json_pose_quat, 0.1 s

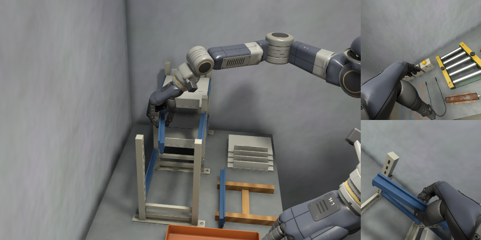R 650 -297 1138, 0 1 -100, 100 -1 0, 13, tips 15 33 124, 24 61 125, 6 61 125, -10 43 56, -22 42 51. L 435 401 1309, 0 0 -100, -100 0 0, 96, tips 15 12 123, 21 -106 124, 4 -106 125, -13 -107 122, -28 -104 102. Base. Camera 636 831 1812, -3 -86 -51, -100 3 1
{"right": {"position": [0.650, -0.297, 1.138], "rotation": [0.001, -0.709, -0.705, -0.003], "gripper": 0.013, "thumb": [0.015, 0.033, 0.124], "index": [0.024, 0.061, 0.125], "middle": [0.006, 0.061, 0.125], "ring": [-0.010, 0.043, 0.056], "little": [-0.022, 0.042, 0.051]}, "left": {"position": [0.435, 0.401, 1.309], "rotation": [0.001, 0.707, -0.707, -0.001], "gripper": 0.096, "thumb": [0.015, 0.012, 0.123], "index": [0.021, -0.106, 0.124], "middle": [0.004, -0.106, 0.125], "ring": [-0.013, -0.107, 0.122], "little": [-0.028, -0.104, 0.102]}, "base": [0.000, 0.000, 0.000]}

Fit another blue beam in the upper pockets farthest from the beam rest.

{"right": {"position": [0.652, -0.297, 1.133], "rotation": [-0.001, -0.710, -0.704, -0.005], "gripper": 0.000, "thumb": [0.017, 0.050, 0.118], "index": [0.023, 0.053, 0.122], "middle": [0.005, 0.052, 0.121], "ring": [-0.011, 0.042, 0.057]}, "left": {"position": [0.435, 0.402, 1.309], "rotation": [0.001, 0.707, -0.707, 0.000]}}
